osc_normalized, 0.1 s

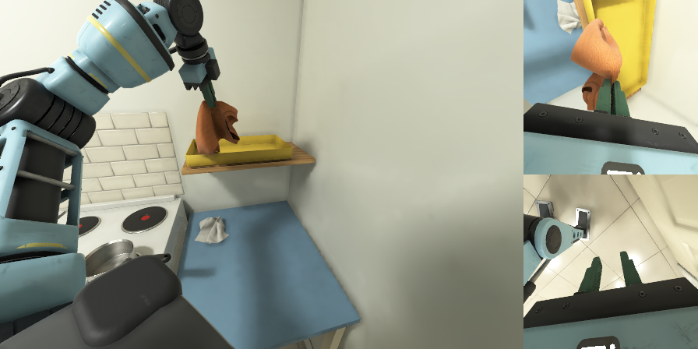R 62 -284 550, 0 0 -100, 35 -94 0, 32. L 458 501 1442, 49 28 -83, 77 30 56, 4. Base. Head 36 26. Camera 87 54 1473, 73 52 -44, 58 -81 0

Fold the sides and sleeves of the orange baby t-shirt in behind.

[0.000, 0.000, 0.000, 0.000, 0.000, 0.000, 0.42, -0.013, -0.059, -0.027, 0.006, 0.012, -0.025, 0.97, 0.000, 0.000, 0.000, 0.000, 0.000]
